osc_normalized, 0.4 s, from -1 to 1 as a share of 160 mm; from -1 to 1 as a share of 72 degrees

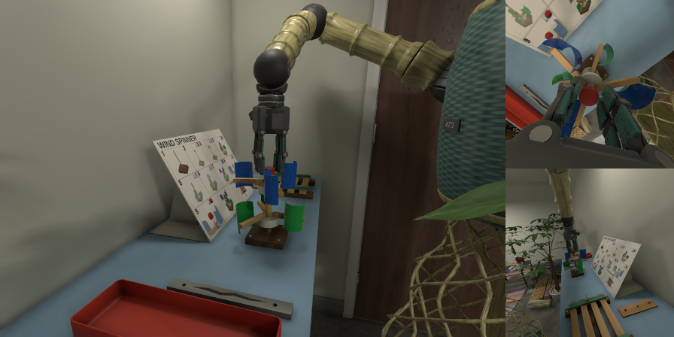R 622 39 204, 1 1 -100, -91 -42 -2, 38. Base. Camera 565 651 344, 16 -96 -23, -99 -16 0

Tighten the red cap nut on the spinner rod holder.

[0.000, 0.003, 0.005, -0.004, -0.006, 0.521, 1.00, 0.000, 0.000, 0.000]
